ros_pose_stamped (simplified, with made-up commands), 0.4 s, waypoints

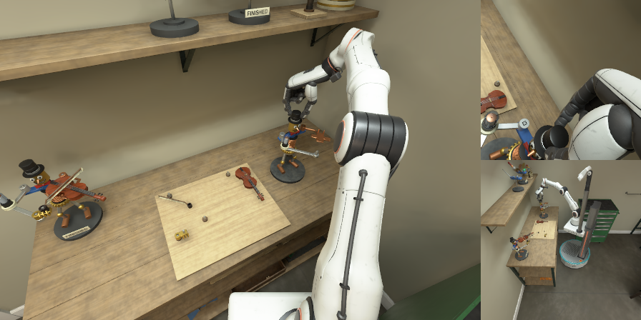R 768 -67 322, -2 -1 -100, 52 86 -2, 17, tips 20 39 177, 23 90 178, 10 63 98, -14 59 89, -31 57 80. Base. Head 0 45. Camera 24 156 803, 70 0 -71, 0 -100 0
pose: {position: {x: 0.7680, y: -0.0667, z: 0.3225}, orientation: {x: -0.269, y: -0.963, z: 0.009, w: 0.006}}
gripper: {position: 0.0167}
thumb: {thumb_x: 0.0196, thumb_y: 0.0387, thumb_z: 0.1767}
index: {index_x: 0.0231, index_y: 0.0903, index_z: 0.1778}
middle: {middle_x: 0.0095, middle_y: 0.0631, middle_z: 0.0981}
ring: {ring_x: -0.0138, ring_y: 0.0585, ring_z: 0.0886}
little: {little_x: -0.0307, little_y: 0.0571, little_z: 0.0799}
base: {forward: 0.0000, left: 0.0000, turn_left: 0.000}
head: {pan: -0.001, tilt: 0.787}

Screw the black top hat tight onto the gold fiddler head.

pose: {position: {x: 0.7676, y: -0.0664, z: 0.3230}, orientation: {x: -0.274, y: -0.962, z: 0.005, w: 0.003}}
gripper: {position: 0.0232}
thumb: {thumb_x: 0.0153, thumb_y: 0.0352, thumb_z: 0.1764}
index: {index_x: 0.0284, index_y: 0.0946, index_z: 0.1775}
middle: {middle_x: 0.0095, middle_y: 0.0631, middle_z: 0.0973}
ring: {ring_x: -0.0138, ring_y: 0.0586, ring_z: 0.0881}
little: {little_x: -0.0304, little_y: 0.0572, little_z: 0.0800}
base: {forward: 0.0004, left: -0.0002, turn_left: 0.000}
